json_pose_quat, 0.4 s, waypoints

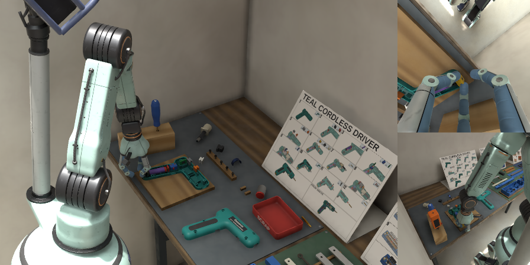R 217 216 40, 6 -1 -100, -31 95 -3, 20, tips 0 -16 147, 20 11 147, -13 8 147. Base. Camera -339 -1124 1263, 41 69 -59, 86 -51 0
{"arm": {"position": [0.217, 0.216, 0.040], "rotation": [0.029, -0.155, 0.987, -0.010], "gripper": 0.020, "thumb": [0.000, -0.016, 0.147], "index": [0.020, 0.011, 0.147], "middle": [-0.013, 0.008, 0.147]}, "base": [0.000, 0.000, 0.000]}

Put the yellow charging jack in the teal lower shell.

{"arm": {"position": [0.217, 0.216, 0.037], "gripper": 0.005, "thumb": [0.000, -0.010, 0.145], "middle": [-0.008, 0.001, 0.143]}}
